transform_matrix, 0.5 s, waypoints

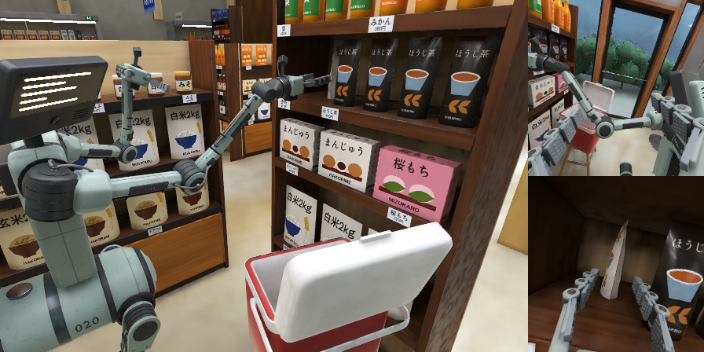R 900 -170 1228, 99 5 10, 5 -100 0, 64. L 402 82 1230, 2 -100 -7, -91 -5 42, 116. Camera 98 -938 1332, 55 74 -40, 80 -60 -1
right matrix: -0.100 0.050 0.994 0.900 -0.001 -0.999 0.050 -0.170 0.995 0.004 0.100 1.228; gripper: 0.064
left matrix: 0.423 -0.906 0.024 0.402 -0.053 -0.051 -0.997 0.082 0.905 0.421 -0.069 1.230; gripper: 0.116

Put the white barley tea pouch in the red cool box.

right matrix: -0.084 0.071 0.994 0.993 -0.005 -0.997 0.070 -0.168 0.996 0.001 0.085 1.224; gripper: 0.065
left matrix: 0.423 -0.906 0.023 0.402 -0.053 -0.050 -0.997 0.082 0.904 0.421 -0.070 1.230
